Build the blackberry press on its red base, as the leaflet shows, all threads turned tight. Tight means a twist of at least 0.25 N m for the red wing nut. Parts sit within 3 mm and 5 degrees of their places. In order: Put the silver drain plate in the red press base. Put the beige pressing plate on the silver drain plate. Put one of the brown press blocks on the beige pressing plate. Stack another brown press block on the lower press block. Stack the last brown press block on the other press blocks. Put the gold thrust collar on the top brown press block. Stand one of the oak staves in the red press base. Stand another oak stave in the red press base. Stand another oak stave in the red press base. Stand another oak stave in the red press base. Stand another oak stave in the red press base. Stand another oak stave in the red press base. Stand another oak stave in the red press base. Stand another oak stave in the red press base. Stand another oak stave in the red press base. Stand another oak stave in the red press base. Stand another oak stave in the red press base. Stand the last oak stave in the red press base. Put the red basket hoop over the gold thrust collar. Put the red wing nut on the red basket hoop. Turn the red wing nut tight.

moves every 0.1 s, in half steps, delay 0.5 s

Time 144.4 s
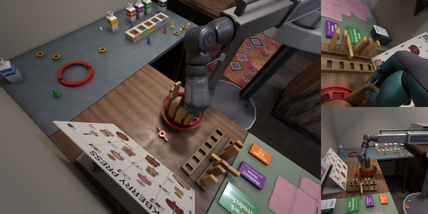C558 R543616321501600501515501401007t515534622i523557622m505556623r492529572l484530563e555565360

R500502500t501512496i499494498m500494497r500500499l500500501
Rt500501500i500501500m500501500r500500501l500500501
Rt500499500r499500500l501500500
R500500497r500500499l501500500
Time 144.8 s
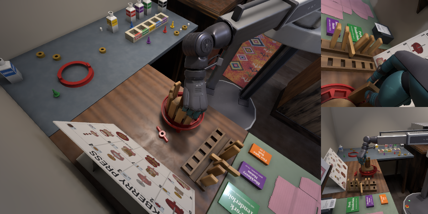C558 R543619321501600501515501401007t515534622i523557622m505556623r492529572l484530563e555568360

Rt500499500i500501500m500501500r500500499
R500496500
R500478500t500495499i500505500m500505499l500500501
R503458497t500493500i500510501m500510500r500501502l499501504
R515452484499508507500t500494500i500510501m501509500r500501503
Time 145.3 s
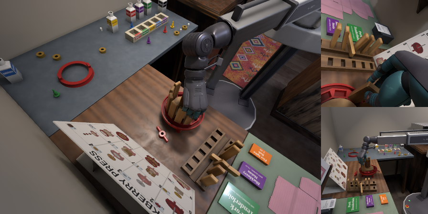C558 R543620321501600501515501401011t515532622i523559622m505558623r491529573l484529563e555568360

R530454470498516517500t500498500r500501503
R546470455498520523500m501502500r500501503l500501503
R558488442499522526500i501500500
R563504436500522527500i500499500l500501502
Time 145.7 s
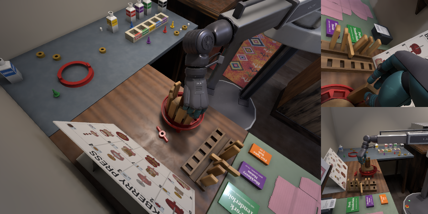C558 R543616321501600501515501401016t515530622i523562622m505561623r492529573l484529563e555566360

R563512436501524525500l499502503
R563516433501522525500l500501502
R562518434503520524500l500501502
R555520442504520522500
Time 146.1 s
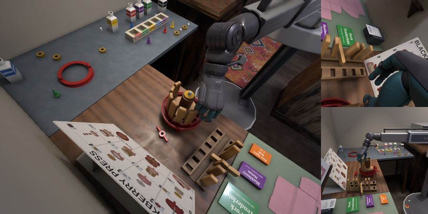C558 R550608313488599501503501400028t515526622i523570623m506569623r492531577l483531567e568558357

R548520449504520522500
R551524446506522524500
R556532440507524525500
R558540439507524525500
